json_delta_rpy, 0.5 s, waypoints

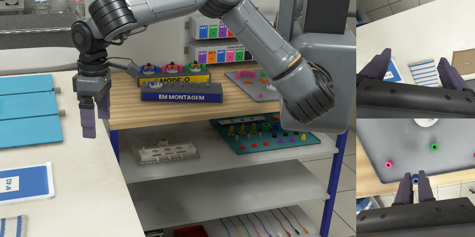R 67 -595 72, 0 0 -100, -90 -43 0, 15. L 528 414 305, 0 0 -100, 0 100 0, 94. Base. Camera 190 1344 770, 14 -90 -42, -99 -17 2

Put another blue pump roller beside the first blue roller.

{"right": {"position": {"x": 191.0, "y": 36.2, "z": 48.5}, "rotation": {"roll": 0.1, "pitch": -0.2, "yaw": 17.4}, "grip": 0.12}, "left": {"position": {"x": 0.3, "y": 0.0, "z": 0.2}}, "base": {"forward": 0.1, "left": 0.0, "turn_left": 0.0}}
